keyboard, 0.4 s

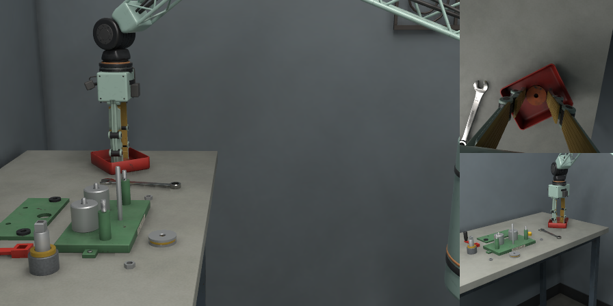R -310 410 1571, -1 100 0, 2 0 100, 61. Base. Camera 440, 0 25 97, 100 0 0

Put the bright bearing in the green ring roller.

> r4 z7
